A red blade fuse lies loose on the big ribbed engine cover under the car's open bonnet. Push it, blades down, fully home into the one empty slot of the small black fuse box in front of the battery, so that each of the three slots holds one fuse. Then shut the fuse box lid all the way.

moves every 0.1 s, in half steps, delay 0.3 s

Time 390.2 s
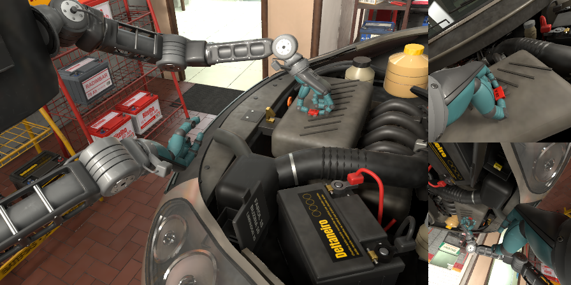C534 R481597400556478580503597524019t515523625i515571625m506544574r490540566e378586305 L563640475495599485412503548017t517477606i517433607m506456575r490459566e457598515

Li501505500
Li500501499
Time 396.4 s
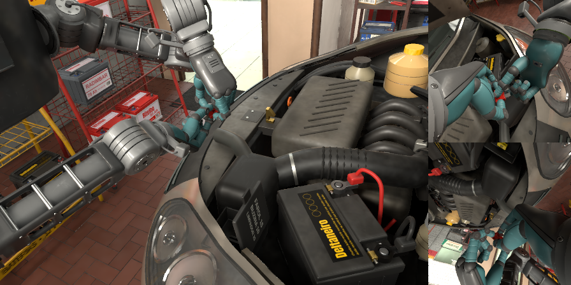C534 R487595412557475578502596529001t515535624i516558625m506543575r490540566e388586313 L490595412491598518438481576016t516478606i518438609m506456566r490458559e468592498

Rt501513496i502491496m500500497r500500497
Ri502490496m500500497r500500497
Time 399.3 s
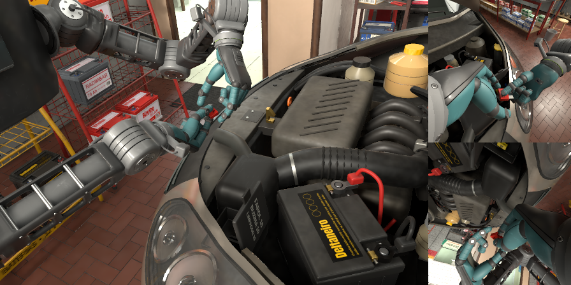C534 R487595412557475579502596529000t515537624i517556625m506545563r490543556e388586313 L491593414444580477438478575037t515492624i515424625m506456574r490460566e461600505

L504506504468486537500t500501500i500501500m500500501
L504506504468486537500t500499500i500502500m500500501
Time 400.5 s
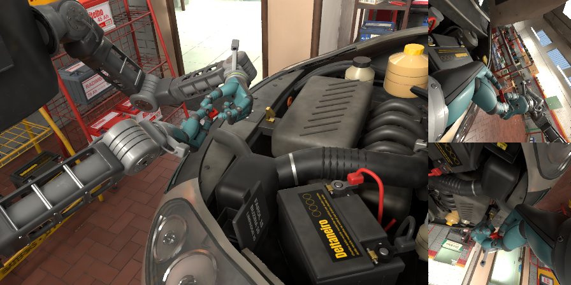C534 R487595412557475579502596529000t515537624i517556625m506545563r490543556e388586313 L491594414428493431433479572023t515480624i515427625m506456574r490460566e434625503

hold
hold
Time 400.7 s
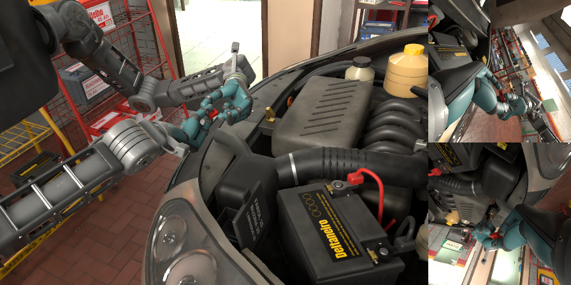C534 R487595412557475579502596529000t515537624i517556625m506545563r490543556e388586313 L491594414429491431433479571023t515480624i515427625m506456574r490460566e432626503

L498498502500506496500t500498500i500501500
L498494502503510492500t500493499i500506499m500500498r500500498
Rt502510497 L500494502503506492500t500495500i500504500m500500499r500500499
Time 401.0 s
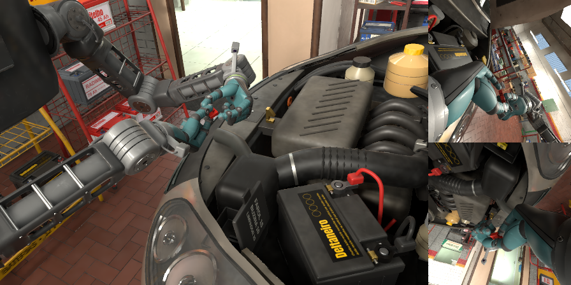C534 R487595412557475578502596529000t515537624i517556625m506545563r490543556e388586313 L491594414429491431433479571023t515480624i515427625m506456574r490460566e432626503

L502498502500502496500t500496500i500504500m500500501
Lt500498500i500498500m500500501r500500501
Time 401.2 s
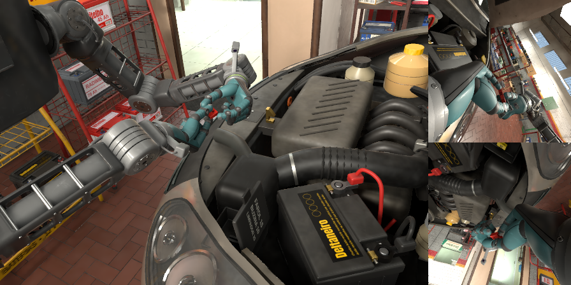C534 R487595412557475578502596529000t515537624i517556625m506545563r490543556e388586313 L491594415427492433435480573022t515479624i515428625m506456574r490460566e433625503

L498500500t500497500
Lt500497500
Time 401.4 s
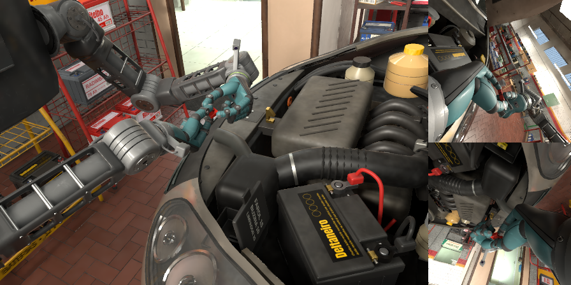C534 R488595412557475579502596529000t515537624i517556625m506545563r490543556e388586313 L491593415425495434436481574017t515475624i515429625m506456573r490460565e435625503

Lt500497500
Lt500497500i500499500
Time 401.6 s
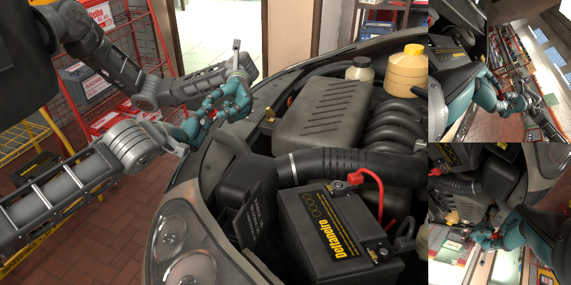C534 R487595412557475579502596529000t515537624i517556625m506545563r490543556e388586313 L491593415425495434436481574016t515474624i515429625m506457574r490460566e435624503

Lt500497500
hold
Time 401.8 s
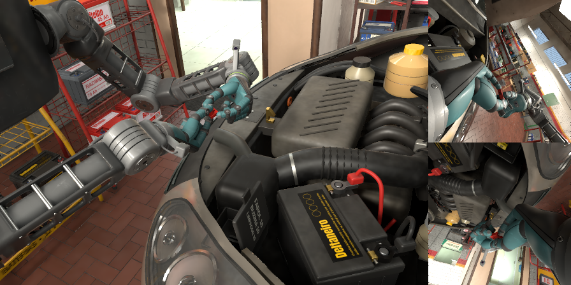C534 R487595412557475578502596529000t515537624i517556625m506545563r490543556e388586313 L491593415425495434436481574015t515472624i515428625m506456574r490460566e435625503

Li500503500
Lt500492497i501510498m500500498r500500498
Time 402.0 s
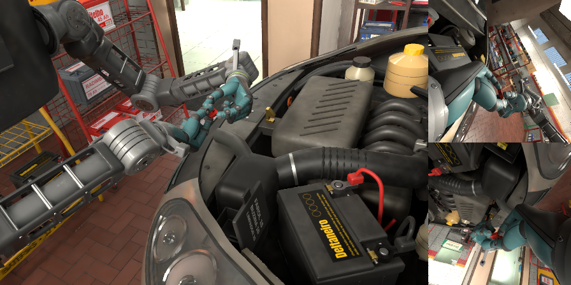C534 R487595412557475578502596529000t516537624i517556625m506545563r490543556e388586313 L491593415425495434436481574014t516470624i515427625m506456574r490460566e435625503

Lt501484495i502517496m500500497r500500497
Lt501483494i502518496m500500497
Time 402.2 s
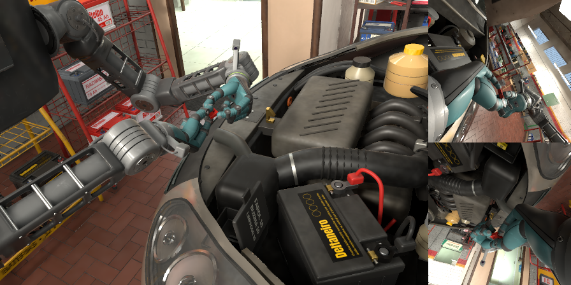C534 R487595412557475578502596529000t516537624i517556625m506545563r490543556e388586313 L491593415425495434436481574013t516470624i515427625m506456574r490460566e435625503

Lt502482494i502518496m500500497r500500497
Lm500500497r500500497
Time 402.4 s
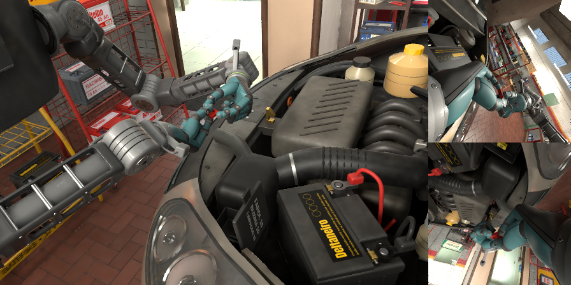C534 R487595412557475578502596529000t516537624i517556625m506545563r490543556e388586313 L491593415425495434436481574011t515469624i516429625m506456573r490460565e435625503

Lm500500497
Lm500500497r500500497
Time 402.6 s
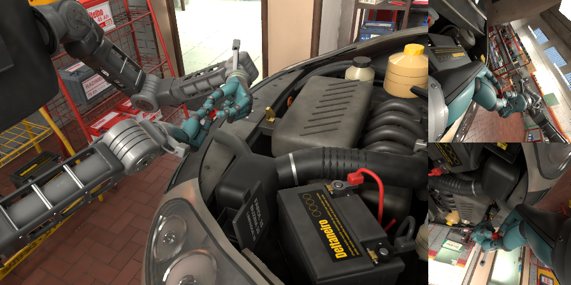C534 R487595412557475578502596529000t516537624i517556625m506545563r490543556e388586313 L491593415425495434436481574010t515468624i516430625m506456571r490460563e435625503

hold
Rt502508498i501493498 Lm500500497r500499497
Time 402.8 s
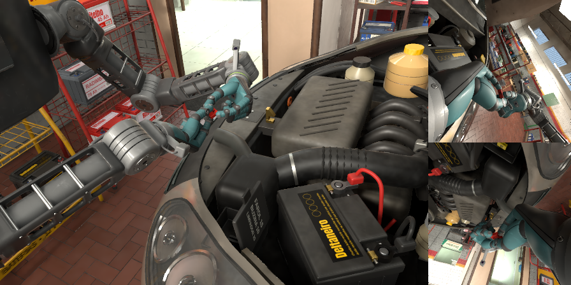C534 R487595412557475579502596529000t516537624i517556625m506545563r490543556e388586313 L491593415425495434436481574010t515468624i516430625m506456569r490460561e435625503

Rt500503499i500498499
Rt500499500i500501500 Lm500500497r500499498
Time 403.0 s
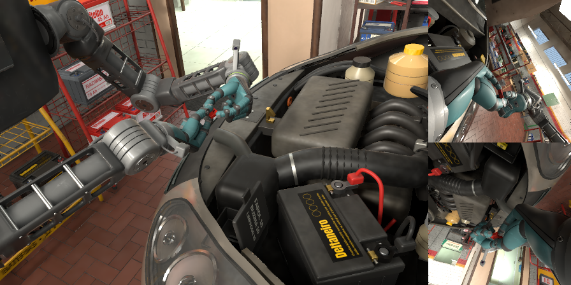C534 R487595412557475579502596529000t516537624i517556625m506545563r490543556e388586313 L491593415425495434436481574010t515468624i516430625m506456567r490460560e435625503

Rt500497500i500503500
Rt500495500i499505500
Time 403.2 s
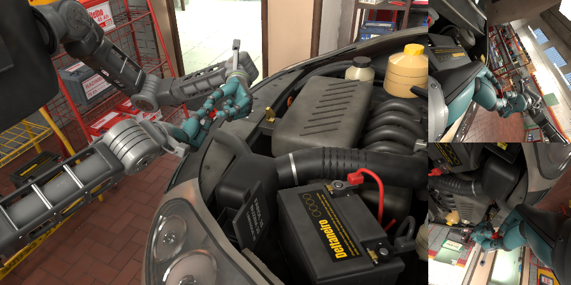C534 R487595412557475578502596529000t516537624i517556625m506545563r490543556e388586313 L491593415425495434436481574010t515468624i516430625m506456566r490459558e435625503

Rt500488500i499512500m500499505r500498504 Lm500499499r500499499
Rt500491500i499510500m500499504r500499505
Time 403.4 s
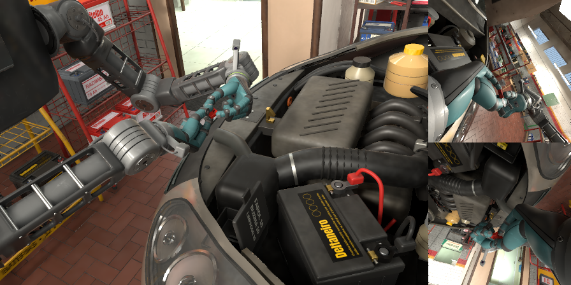C534 R487595412557475578502596529001t515535624i517557625m506545563r490543556e388586313 L491593415425495434436481574010t515468624i516430625m506456564r490459557e435625503

Rm500499508r500499505
Rm500500504r500499506
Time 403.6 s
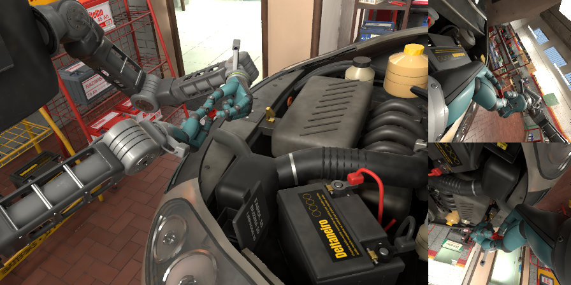C534 R487595412557475578502596529005t515533624i516560625m506545563r490543556e388586313 L491593415425495434436481574010t515468624i516430625m506456563r490458557e435625503

Rm500500506r500499505
Rm500499503r500499504
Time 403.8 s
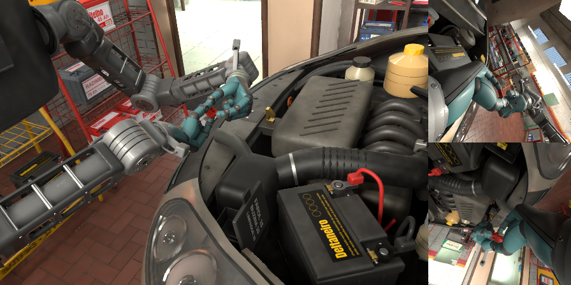C534 R487595412557475578502596529015t515525624i516568625m506544567r490542560e388586313 L491593415425495434436481574011t515468624i516430625m506455563r490458556e435625503

Rm500500502
Rm500500502
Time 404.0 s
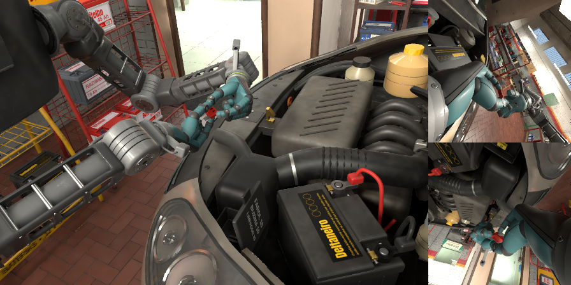C534 R487595412557475578502596529016t515525624i516569625m506544570r490541563e388586313 L491593415425495434436481574011t515468624i516430625m506455563r490458556e435625503

R495502493
R490504485
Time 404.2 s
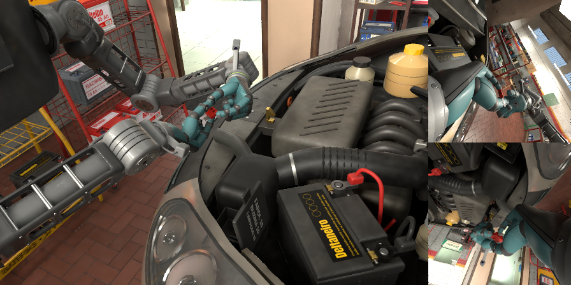C534 R487595412557475578502596529016t515525624i516569625m506543573r490540565e388586313 L491593415425495434436481574011t515468624i516430625m506455563r490458556e435625503

R481508472
R472508459500500502500
R464504442496502504500 L500502498502500498500
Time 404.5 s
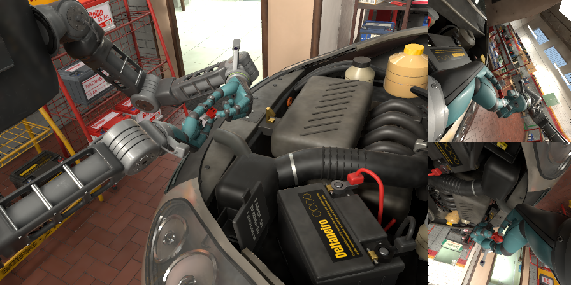C534 R487595411557475579502596529016t515525624i516569625m507543574r490540566e387586312 L491593415425495434436481574011t515468624i516430625m506455563r490458556e435625503

R459496429489506507500 L500504496504500496500
R457488417485508510500 L503510494509498489500
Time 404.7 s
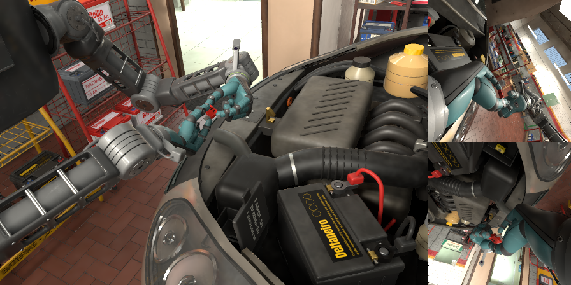C534 R485596409557475578502596529016t515525624i516569625m507543574r490540566e385587310 L491593415425495434436481574011t515468624i516430625m506455563r490458556e435625503

R453482411483510512500 L505516490516494480500
R454478407481510512500 L506522485523492472500
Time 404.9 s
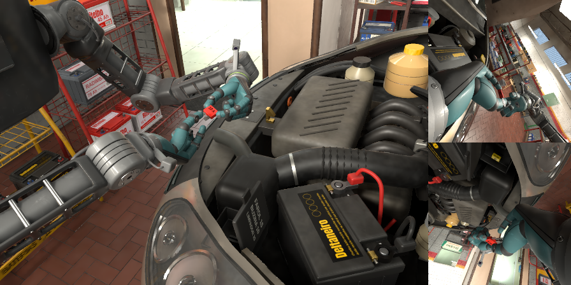C534 R481597403558477578501596528016t515525624i516569625m506543574r490540566e380586306 L491593415425495434436481574011t515468624i516430625m506455563r490458556e435624503

R454476407480510514500 L504528480530490465500
R454474407480510514500 L504532478532488459500
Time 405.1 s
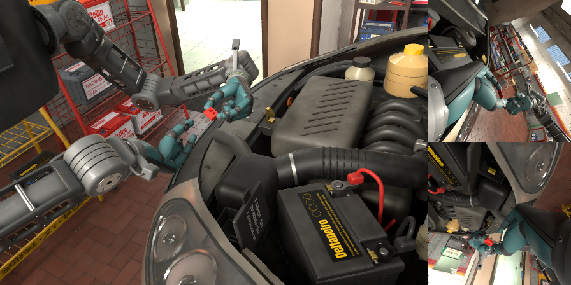C534 R477596394561483577498597523016t515525624i516569625m507543574r490540566e373582301 L491595414426500433434481573011t515468624i516430625m506455563r490458556e435624503

R453476409478510514500e436452475 L506534479532488459500
R459478415480510514500e440454480 L504534478534488459500
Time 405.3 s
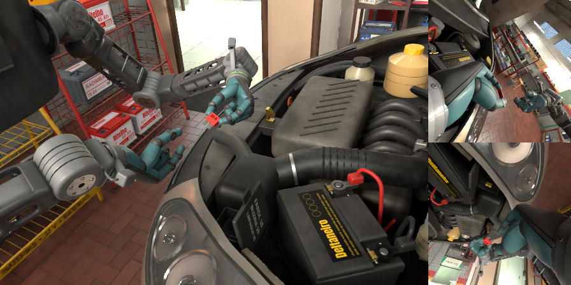C534 R471594383565492576494599516016t515525624i516569625m507543574r490540566e365576296 L492597413428513432430482570011t515468624i516430625m506455563r490458556e437622505

R466480426485508510500 L503534476534488459500
R475486447489506509500 L503536476534488459500
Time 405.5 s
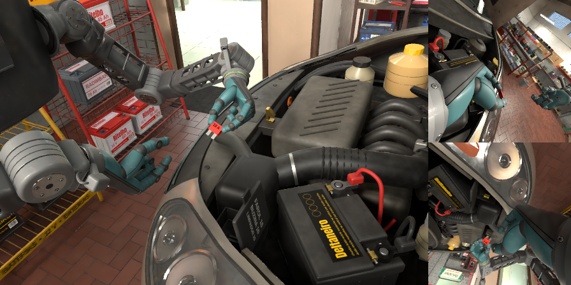C534 R466591373568501573489599509016t515525624i516569625m507543574r490540566e358571292 L493602410435532431425485564011t515468624i516430625m506455563r490458556e438620508

R483492468491504505500 L503536474534488459500
R494496485 L505536474535488457500
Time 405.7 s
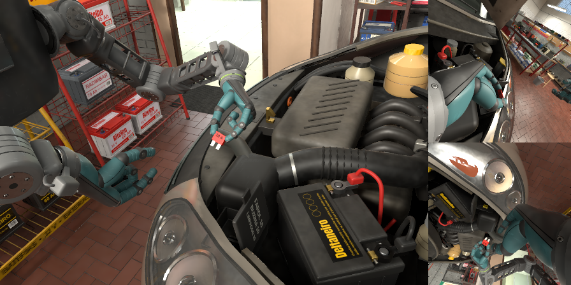C534 R462589363571510570485599502016t515525624i516569625m506543574r490540566e351566290 L494606408444550434420489559011t515468624i516430625m506455563r490458556e440619510

L503536474534488459500
L502532478530490463500
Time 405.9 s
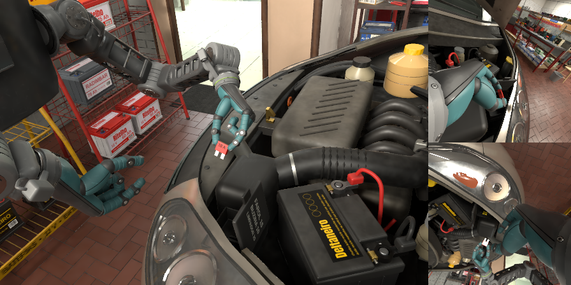C534 R459588357572515567481598498016t515525624i516569625m507543574r490540566e347564289 L495611405456566439416494554011t515468624i516430625m506455563r490458556e441617511

R500500500 L502528482525492469500
L501520486518494478500
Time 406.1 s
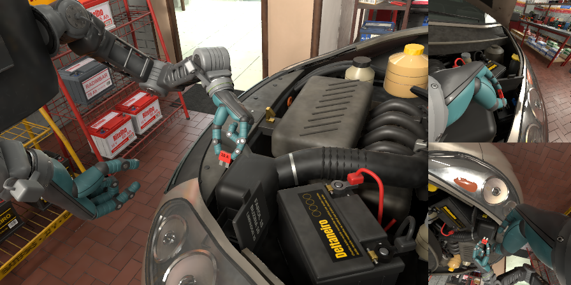C534 R458588355573517567481598496016t515525624i516569625m506543574r490540566e346563289 L496615403470580447413501550011t515468624i516430625m506455563r490458556e443616510

L501514490511496487500
L500506496505498492500
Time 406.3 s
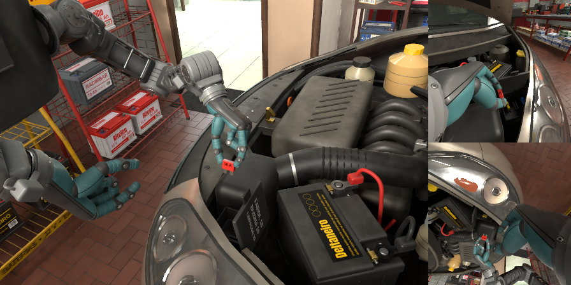C534 R458587355573517567481598496016t515525624i516569625m507543574r490540566e346563289 L497619401484588456412507547011t515468624i516430625m506455563r490458556e444616508

hold
hold
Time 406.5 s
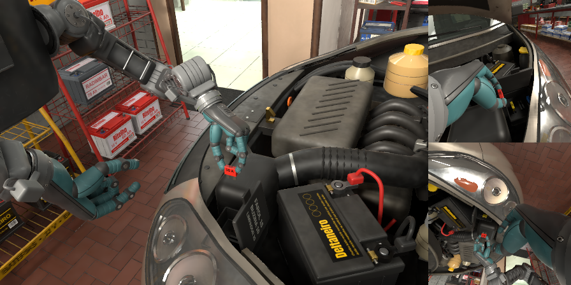C534 R458588355573517567481598496016t515525624i516569625m507543574r490540566e346563289 L497622399493593463412512546011t515468624i516430625m506455563r490458556e445616506

hold
L499508492
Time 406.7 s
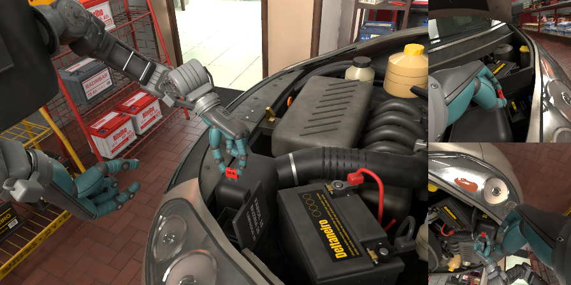C534 R458587355573517567481598496016t515525624i516569625m507543574r490540566e346563289 L497622399496593465412514545011t515468624i516430625m506455563r490458556e445617505

L496518483502500502500
L491530471504502502500
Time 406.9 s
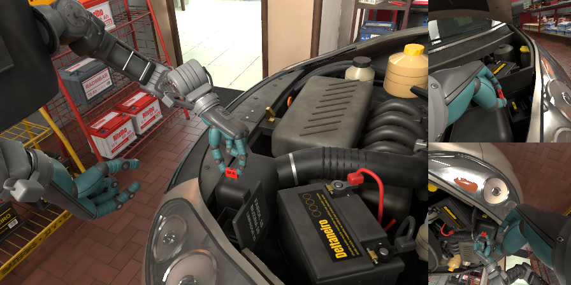C534 R458588355573517567481598496016t515525624i516569625m507543574r490540566e346563289 L497623399497593465412514545011t515468624i516430625m506455563r490458556e445617506

L490540461504502502500
L491546457504502502500
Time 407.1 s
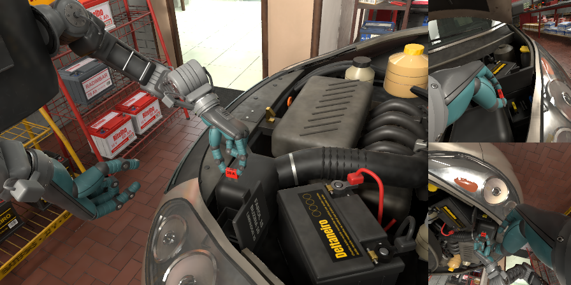C534 R458588355573517567481598496016t515525624i516569625m506543574r490540566e346563289 L497623399497593465412514545011t515468624i516430625m506455563r490458556e445617505

L490548459
L495548467502500500500
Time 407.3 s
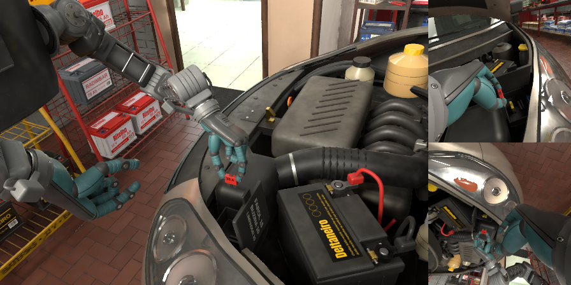C534 R458588355573517567481598496016t515525624i516569625m506543574r490540566e346563289 L496626396495594466412512546011t515468624i516430625m506455563r490458556e445618503

L501546476502500500500
L506542485
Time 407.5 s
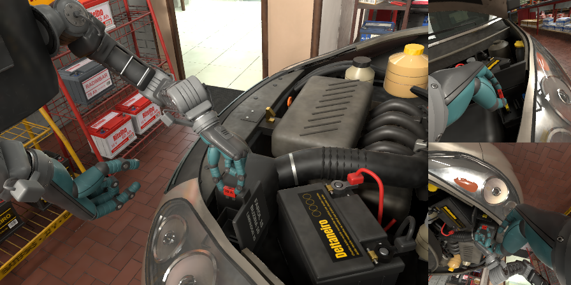C534 R458588355573517567481598496016t515525624i516569625m507543574r490540566e346563289 L495632391494594467412511547011t515468624i516430625m506455563r490458556e444620498

L507538491t503483494r500499500
L507532495
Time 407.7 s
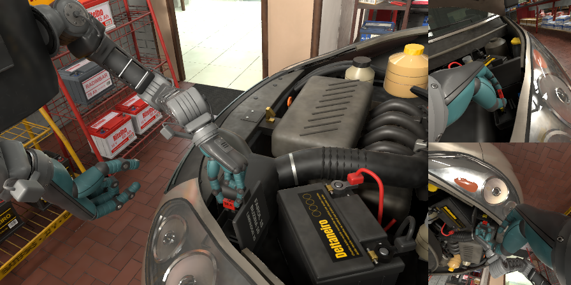C534 R458588355573517567481598496016t515525624i516569625m507543574r490540566e346563289 L494637387494595468412510547011t515468624i516430625m506455563r490458556e443621495

L504526496
L504518498
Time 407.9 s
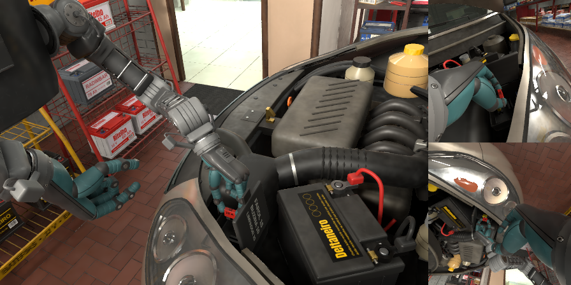C534 R458588355573517567481598496016t515525624i516569625m507543574r490540566e346563289 L495641385494595469412510547011t515468624i516430625m506455563r490458556e442622494

L502510498
hold
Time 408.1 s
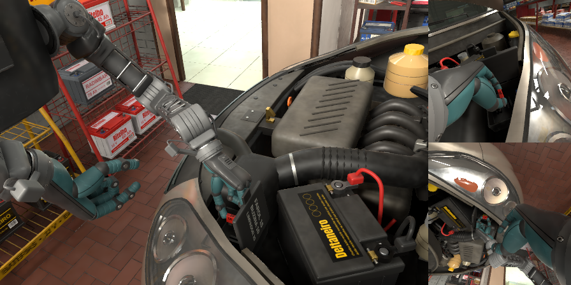C534 R458588355573517567481598496016t515525624i516569625m506543574r490540566e346563289 L496645385494595469412510547011t516468624i516430625m506455563r490457556e442623493

L500502500
hold
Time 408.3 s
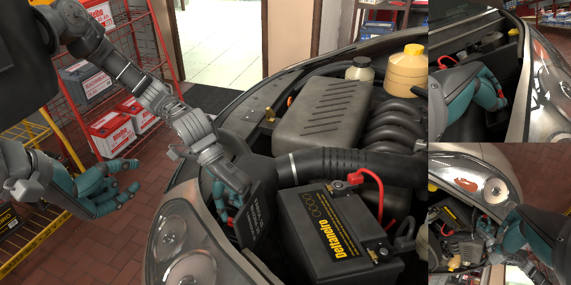C534 R458588355573517567481598496016t515525624i516569625m507543574r490540566e346563289 L496647384494595469412510547011t517468624i516430625m506455563r490457556e441623493

hold
hold
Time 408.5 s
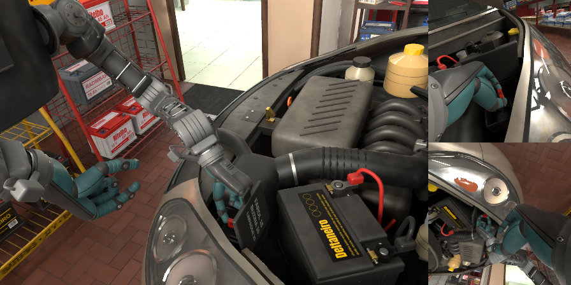C534 R458588355573517567481598496016t515525624i516569625m507543574r490540566e346563289 L496648384494595469412510547011t517468624i516430625m506455563r490457556e441623493

hold
L500502498
L500504496
L499504494502502500500
L499504492502502498500
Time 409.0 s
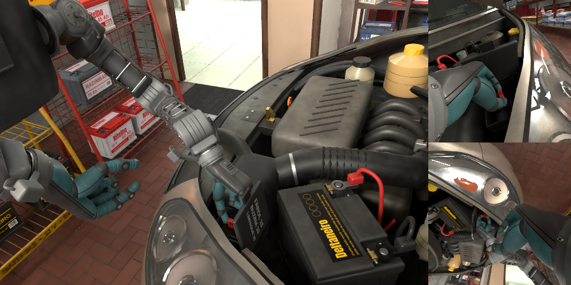C534 R458588355573517567481598496016t515525624i516569625m507543574r490540566e346563289 L496648384494595469412510547011t517468624i516430625m506455563r490457556e441623493

L499506492
L499508494500502500500
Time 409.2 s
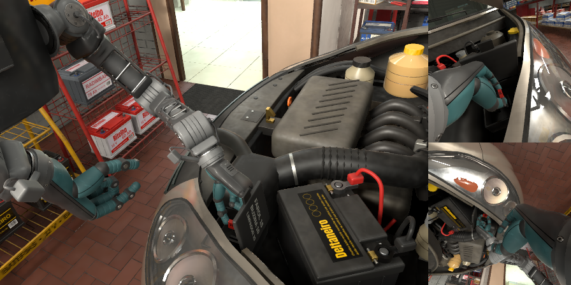C534 R458588355573517567481598496016t515525624i516569625m506543574r490540566e346563289 L496649384494595469412510547011t517468624i516430625m506455563r490457556e441623493

L499508494500502500500t501483495i502518495
L501506494
